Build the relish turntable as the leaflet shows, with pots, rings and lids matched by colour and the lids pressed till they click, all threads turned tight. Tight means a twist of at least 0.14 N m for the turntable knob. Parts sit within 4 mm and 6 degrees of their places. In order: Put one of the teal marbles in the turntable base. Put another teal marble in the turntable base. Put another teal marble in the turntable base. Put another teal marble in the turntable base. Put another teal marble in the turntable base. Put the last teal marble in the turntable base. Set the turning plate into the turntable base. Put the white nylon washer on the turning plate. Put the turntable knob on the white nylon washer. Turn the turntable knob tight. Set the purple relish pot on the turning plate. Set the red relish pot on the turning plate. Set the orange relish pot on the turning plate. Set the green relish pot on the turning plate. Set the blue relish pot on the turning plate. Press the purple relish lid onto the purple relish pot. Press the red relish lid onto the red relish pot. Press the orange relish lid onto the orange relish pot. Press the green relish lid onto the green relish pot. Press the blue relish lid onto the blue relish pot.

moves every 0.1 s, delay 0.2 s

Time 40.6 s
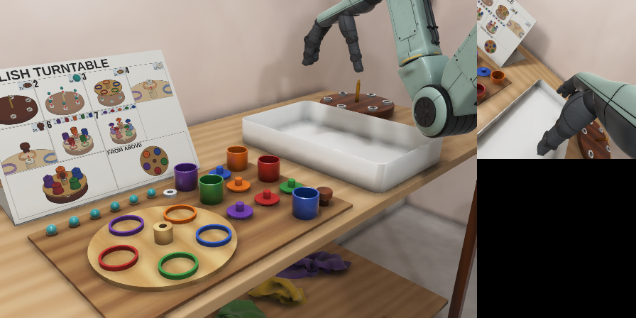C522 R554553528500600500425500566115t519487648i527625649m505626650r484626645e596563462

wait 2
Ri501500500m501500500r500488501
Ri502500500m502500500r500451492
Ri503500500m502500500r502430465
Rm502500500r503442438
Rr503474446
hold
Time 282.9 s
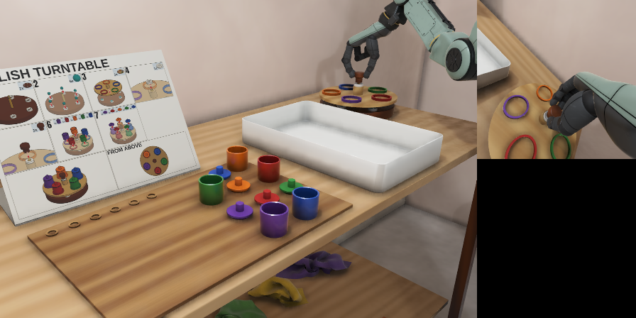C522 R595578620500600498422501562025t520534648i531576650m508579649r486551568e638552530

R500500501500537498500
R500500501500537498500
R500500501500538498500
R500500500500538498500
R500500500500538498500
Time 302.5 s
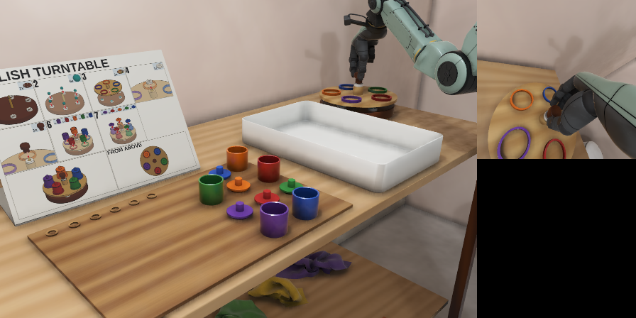C522 R595579620499600498509502600025t520533649i531576650m508578650r486552567e629557519

R501501501499539498500
R501501500500540498500
R501500500500537499500
R501500500500530499500
R501500500499522499500t501508498i499498499m500496498
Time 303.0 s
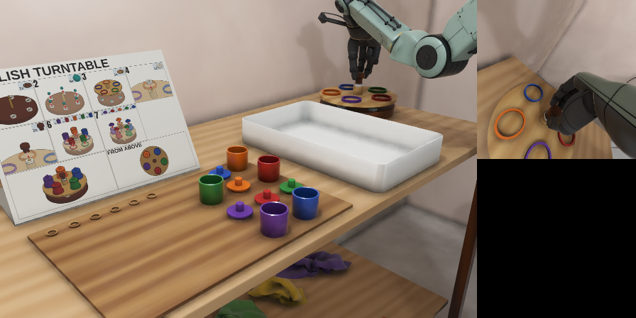C522 R595579621500600498578501562025t520533649i531576650m508578650r486552567e615546528

R501500500499513499500t500501500i500499500m500499500
R501500500500506500500t500499500i500501500m500501500
hold
Ri500501500m500501500
Rt500500499i500501500m500502500
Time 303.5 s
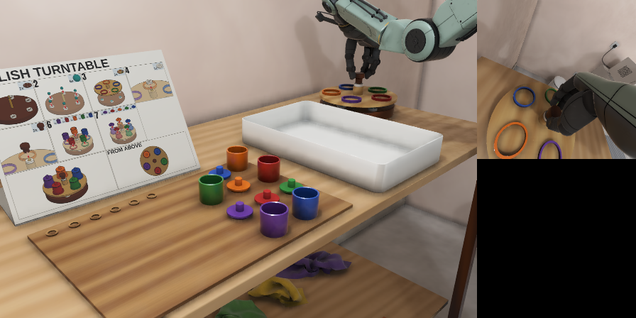C522 R595579621500600498591501542028t520531649i531577650m508579650r486552567e612540533

Rt500497500i500504500m500504500
Rt499496500i500506500m500505500r500498505
Rr500499506
Rt499500500m500501500r500499506
R499500500500498500500t500501500r500499506
R499500500500495500500r500498505
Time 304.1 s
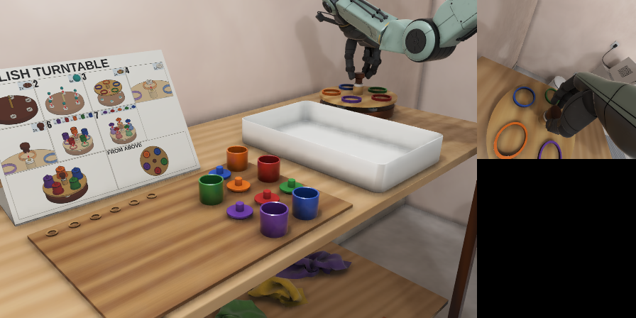C522 R596579621500600498591501542038t519527649i531583650m508584650r486551572e612541533

R500500500500488500500r500498504
R500500499500479500500
R500500499500470501500r500500502
R500500499500463501500
R500500499500461501500
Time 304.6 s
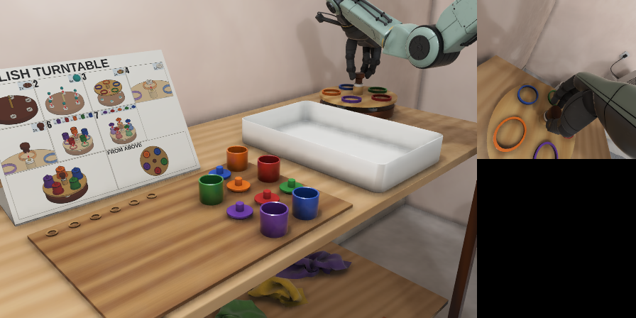C522 R595579621501600498581501559037t519528649i531584650m508584650r486548579e614545529

R500500500500461501500
R500500500500461502500
R500500499500462502500
R500500499500463502500
R500501500500463502500
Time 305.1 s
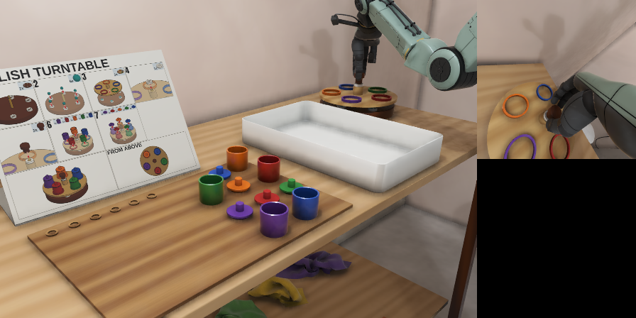C522 R595579620501600497513503599037t519528649i531584650m508584650r486549580e628557519

R501500500500463502500
R501500500499463502500
R500500500499463502500
R500500500499462502500
R501500500499462502500
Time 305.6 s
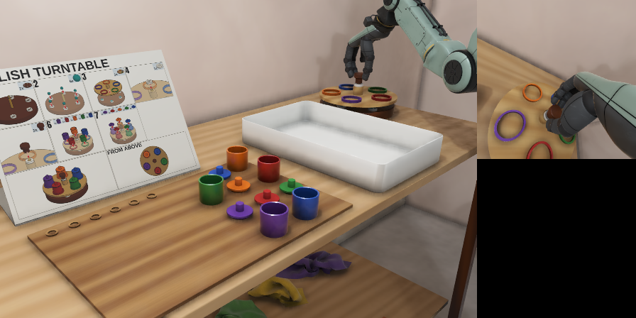C522 R595579620501600498445503583037t519528649i531584650m508584650r486549580e636556524

R501499500499462502500
R501499500499462502500
R501499500499462502500
R501499500499463502500
R500499500499467501500
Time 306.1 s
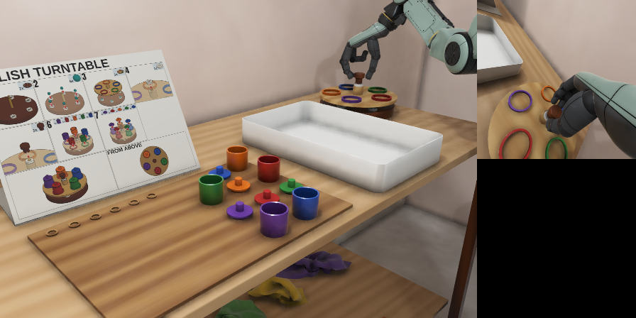C522 R596579620501600498403501525037t519528649i531584650m508584650r486549580e639544539

R500499500499471501500
R500499500499472501500
R500499500500474500500t500504500i500497500m500495500
R500499500500477500500t500506500i500495500m500494500
R500499500500482500500m500494500
